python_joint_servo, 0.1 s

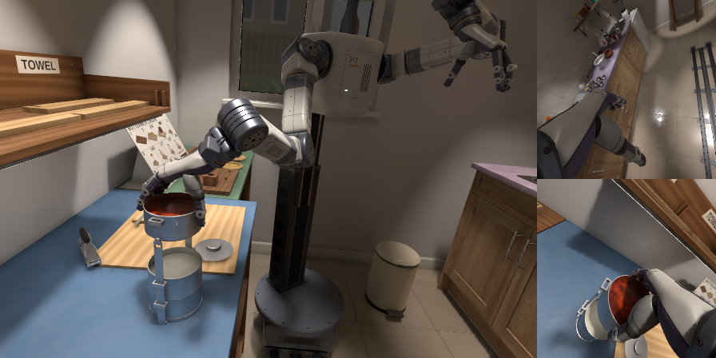R joints 34 21 52 77 -57 -96 64, 339 -724 226, -5 -9 -100, -70 -71 10, 96, tips 16 -8 123, 22 114 120, 4 111 125, -13 109 120, -28 103 103. L joints 107 13 -82 100 72 -96 84, 519 -47 517, 0 0 -100, -100 0 0, 96, tips 15 12 123, 21 -106 124, 4 -106 125, -13 -107 122, -28 -104 102. Torso joints 856. Base. Camera 852 -880 495, -76 55 -34, 56 82 8
right.servo_j([0.593, 0.369, 0.911, 1.339, -0.988, -1.668, 1.125])
right.gripper.move(0.096)
right.move_thumb(0.016, -0.008, 0.123)
right.move_index(0.022, 0.114, 0.120)
right.move_middle(0.004, 0.111, 0.125)
right.move_ring(-0.013, 0.109, 0.120)
right.move_little(-0.028, 0.103, 0.103)
left.servo_j([1.876, 0.231, -1.437, 1.738, 1.252, -1.675, 1.468])
left.gripper.move(0.096)
left.move_thumb(0.015, 0.012, 0.123)
left.move_index(0.021, -0.106, 0.124)
left.move_middle(0.004, -0.106, 0.125)
left.move_ring(-0.013, -0.107, 0.122)
left.move_little(-0.028, -0.104, 0.102)
torso.move(0.856)
base.move(0.000, 0.000, 0.000)

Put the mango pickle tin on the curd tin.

right.servo_j([0.570, 0.352, 0.925, 1.308, -0.981, -1.626, 1.172])
right.gripper.move(0.091)
right.move_thumb(0.011, 0.011, 0.124)
right.move_index(0.018, 0.088, 0.127)
right.move_middle(0.007, 0.090, 0.127)
right.move_ring(-0.010, 0.096, 0.123)
left.servo_j([1.876, 0.233, -1.436, 1.741, 1.252, -1.675, 1.469])
